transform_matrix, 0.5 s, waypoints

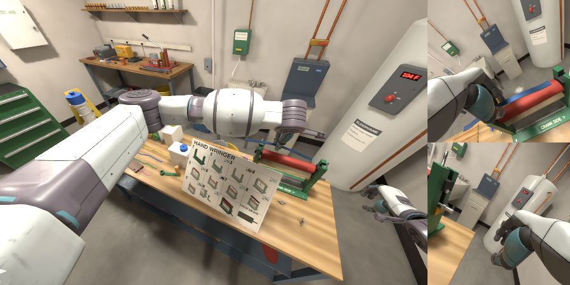R 513 -594 126, 32 -12 -94, 88 -33 34, 31, tips 22 32 154, 34 83 155, 9 84 154. L 643 -201 277, 5 0 -100, -97 25 -5, 9, tips 21 -42 153, 33 -71 154, 9 -73 154. Base. Camera 142 13 727, 71 12 -69, 16 -99 0
right matrix: 0.355 0.878 0.321 0.513 0.935 -0.334 -0.118 -0.594 0.003 0.342 -0.940 0.126; gripper: 0.031; thumb: 0.022 0.032 0.154; index: 0.034 0.083 0.155; middle: 0.009 0.084 0.154
left matrix: -0.252 -0.966 0.049 0.643 -0.968 0.252 -0.002 -0.201 -0.010 -0.048 -0.999 0.277; gripper: 0.009; thumb: 0.021 -0.042 0.153; index: 0.033 -0.071 0.154; middle: 0.009 -0.073 0.154
base: 0.000 0.000 0.000

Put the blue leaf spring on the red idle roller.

right matrix: 0.354 0.878 0.322 0.512 0.935 -0.334 -0.117 -0.594 0.005 0.342 -0.940 0.126; thumb: 0.021 0.032 0.153; index: 0.034 0.084 0.155; middle: 0.009 0.084 0.155
left matrix: -0.267 -0.962 0.052 0.639 -0.964 0.267 -0.005 -0.266 -0.009 -0.052 -0.999 0.267; gripper: 0.000; thumb: 0.022 -0.046 0.152; index: 0.033 -0.069 0.154; middle: 0.009 -0.072 0.153
